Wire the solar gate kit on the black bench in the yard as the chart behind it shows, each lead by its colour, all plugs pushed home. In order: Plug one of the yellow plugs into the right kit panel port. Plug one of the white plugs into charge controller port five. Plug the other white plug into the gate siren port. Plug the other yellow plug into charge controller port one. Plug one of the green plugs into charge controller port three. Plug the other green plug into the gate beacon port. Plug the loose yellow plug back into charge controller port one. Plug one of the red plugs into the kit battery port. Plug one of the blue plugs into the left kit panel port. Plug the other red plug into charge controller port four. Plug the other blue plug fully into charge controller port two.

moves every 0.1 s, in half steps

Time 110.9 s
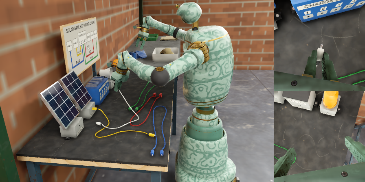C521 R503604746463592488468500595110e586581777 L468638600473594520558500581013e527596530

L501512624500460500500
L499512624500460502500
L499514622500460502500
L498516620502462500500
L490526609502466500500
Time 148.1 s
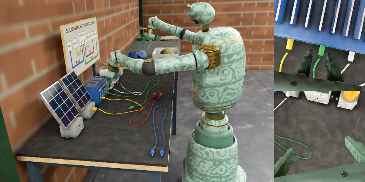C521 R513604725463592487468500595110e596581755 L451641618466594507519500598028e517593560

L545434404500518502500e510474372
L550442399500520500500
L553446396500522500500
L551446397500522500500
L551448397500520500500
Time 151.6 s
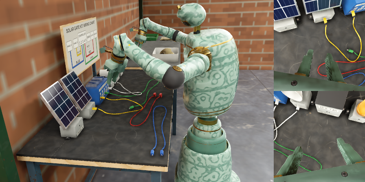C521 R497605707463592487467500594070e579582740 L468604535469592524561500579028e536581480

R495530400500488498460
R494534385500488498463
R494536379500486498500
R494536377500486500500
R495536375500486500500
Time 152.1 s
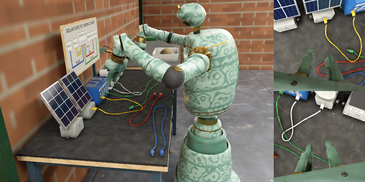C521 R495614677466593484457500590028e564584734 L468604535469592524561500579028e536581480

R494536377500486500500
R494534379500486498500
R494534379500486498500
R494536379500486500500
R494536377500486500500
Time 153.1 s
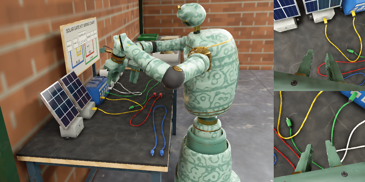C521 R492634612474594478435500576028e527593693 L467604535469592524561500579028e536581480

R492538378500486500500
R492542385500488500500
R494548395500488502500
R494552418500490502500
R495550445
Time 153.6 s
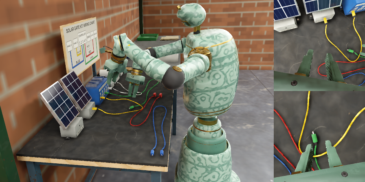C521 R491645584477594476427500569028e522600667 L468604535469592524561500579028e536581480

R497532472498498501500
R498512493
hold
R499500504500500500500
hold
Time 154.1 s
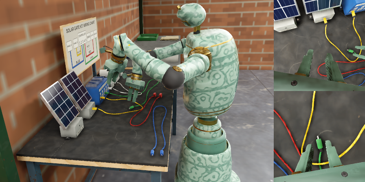C521 R490650580477594475427500568028e523603664 L468604535469592524561500579028e536581480

R500502500
R502514500
R502530499500498500500
R502536499
R502534499
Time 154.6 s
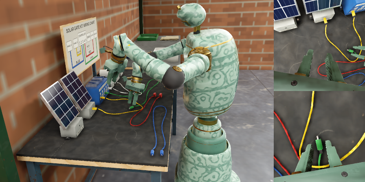C521 R491655580477594475426500567028e524607663 L468604535469592524561500579028e536581480

R502530500
R502524500
R502512500
hold
R500500502
hold
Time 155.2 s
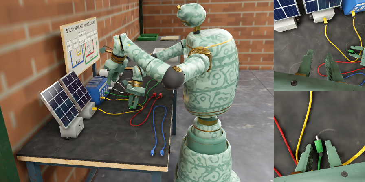C521 R491660580477594474426500567029e525610663 L468604535469592524561500579028e536581480

R500500502500500500471
hold
hold
hold
R502494500
R503468503
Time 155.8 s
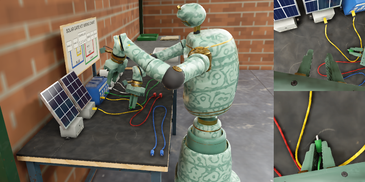C521 R491660580477594474426500567013e525609663 L468604535469592524561500579028e536581480

R507440512500502500500
R507428545500508500500
R504432582500514500500
R499452611500518500500
R496472629500520498500e518484608
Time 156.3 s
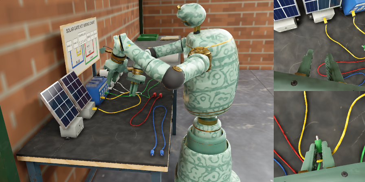C521 R491645595474594476432500574013e524600678 L467604535469592524561500579028e536581480

R496482635500522498500e530490611
R495484633500524498500e537488604
R496482635502524499500e546484603
R496482637502524499500
R500484638503524497500
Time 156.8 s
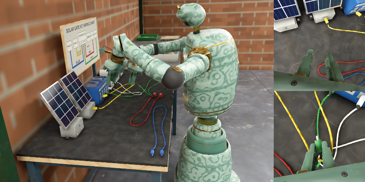C521 R489641630470594482449500586013e534598706 L467604535469592524561499579028e536581479

R500478638500526498500
R495484633500524500500
R493490632500524500500
R495494635500524500500
R495500639502524499500
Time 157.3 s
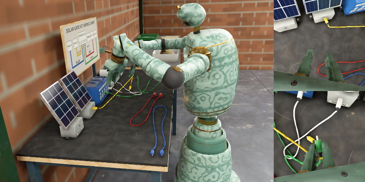C521 R487637666467594488469501595013e553594727 L467604535469592524561500579028e536581480

R495504639502524499500
R494508637502524500500
R494508630502524500500
R495510633502524500500
R495510633500524500500
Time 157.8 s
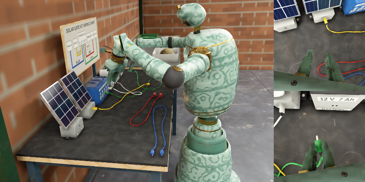C521 R485639702466594497490500600013e569593736 L468604535469592524561500579028e536581480

R494508637500524500500
R493508632502522500500
R492510630501522502500
R484522618500522502500
R475536599500518500500
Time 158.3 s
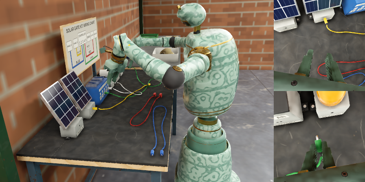C521 R483643737466594503511501599013e574593738 L468604535469592524561500579028e536581480

R466544560502510500500
R467544525
R479528503
hold
hold
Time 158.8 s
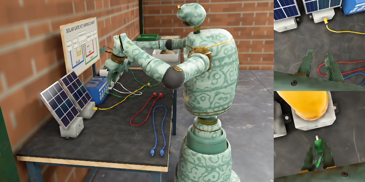C521 R477652745466594506516500599013e567597735 L467604535469592524561500579028e536581480

hold
hold
hold
R500498498
hold
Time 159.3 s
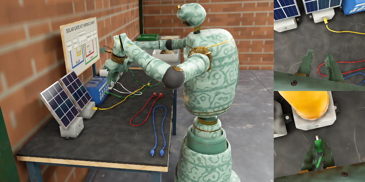C521 R477652745466594506516500599013e567597735 L468604535469592524561500579028e536581480

hold
R500498498
hold
hold
R495500505
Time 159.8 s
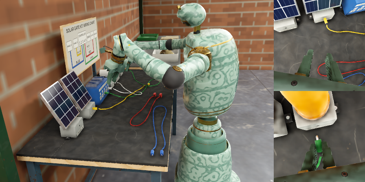C521 R477652744466594506515500599013e567597735 L468604535469592524561500579028e536581480

R488502507
R485504509
R485502509
R488500507
R489498503
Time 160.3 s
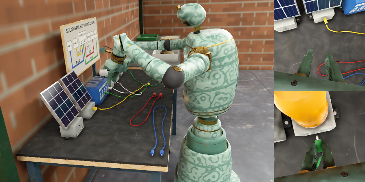C521 R473653746466594505515500599013e563598732 L468604535469592524561500579028e536581480

R487498501
R485498502
R485500502
R483498502
R479498503
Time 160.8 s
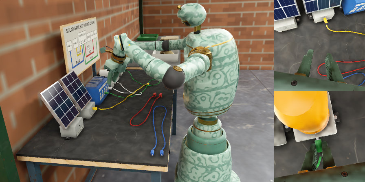C521 R470653747468594505515500599013e559598730 L468604535469592524561500579028e536581480

R476498504
R481498503
hold
R485498502500502506500
hold
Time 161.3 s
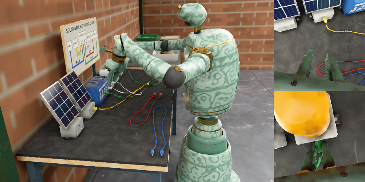C521 R469653747468595505515500599013e557598729 L468604535469592524561500579028e536581480

hold
R494498500
R502498499
R504498499
hold
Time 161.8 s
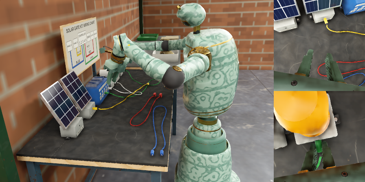C521 R469653747466594506516500599013e559598730 L467604535469592524561500579028e536581480

hold
hold
R502498499500500500515
hold
R502498499
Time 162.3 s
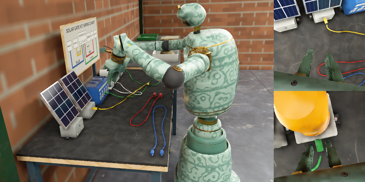C521 R470652747466594506516500599028e560598730 L468604535469592524561500579028e536581480

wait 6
R501498502
hold
hold
hold
R503464497500498500500
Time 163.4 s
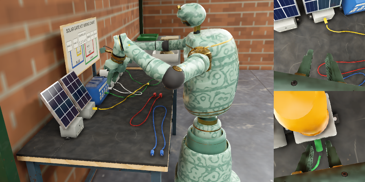C521 R470652747466594506516500599028e560598730 L468604535469592524561500579028e536581480

R509430490500496500500
R522412471500490502500
R540410450500482502500
R552414433500474502500
R556420426500472502500e551466525
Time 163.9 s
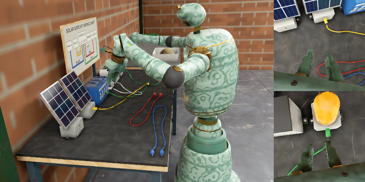C521 R477632738464593502504500600028e569591736 L468604535469592524561500579028e536581480

R557422422500472502500
R557422422498470501500
R557424422498470501500
R557426424498472501500
R550432432498474500500
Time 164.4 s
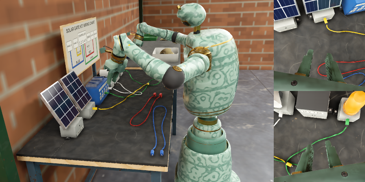C521 R492611718462592492479499598028e579584740 L468604535469592524561500579028e536581480

R543444443498478500500
R525468465498486500500
R509488488
hold
R500500498
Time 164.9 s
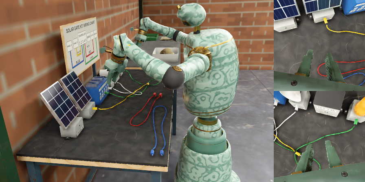C521 R497604710463592488469500595028e580581740 L467604535469592524561500579028e536581480

hold
B498494500
B494485500
B490475500
B486466500
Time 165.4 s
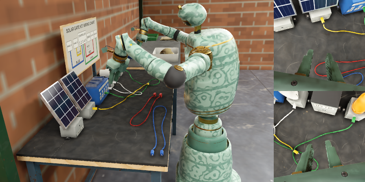C521 R500604715463592488469500595028e584581746 L470604540469592524561500579028e539581485

B484460500
B483459500
B484461500
R500498498 B486465501
B490473500
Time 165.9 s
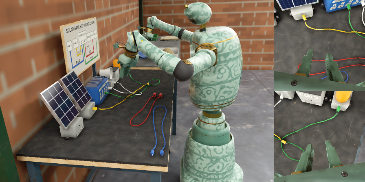C521 R512604734463592487468500595028e595581764 L482604559469592524561500579028e550581503

B493483500
hold
hold
hold
hold
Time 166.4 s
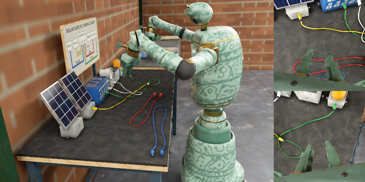C521 R514604737463592488468500595028e597581768 L484604562469592524561500579028e553581507

hold
hold
hold
L511512536500514500500
L522524576498526500500
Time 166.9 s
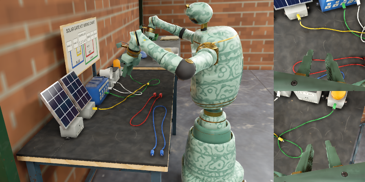C521 R514604738463592488468500595028e597581768 L485605565470592525564500577028e552582508

L529534603498536500500
L532540616498542500500
L535542622500544498500
L536540625500544498500
L535540622500544500500
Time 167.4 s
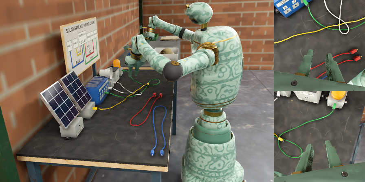C521 R514604738463592488469500595028e597581768 L493615595482593533587500549028e539586519

L537542623498546500500
L535540620498544500500
L535540622500544500500
L533540620500544500500
L535540620500544500500
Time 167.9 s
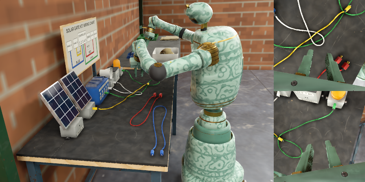C521 R514604738463592488469500595028e597581768 L503626628497593536600499510028e525594542

L535540620500542502500
L535540622500542502500
L531540620500542502500
L532540618500542502500
L531544611500540502500e511534618
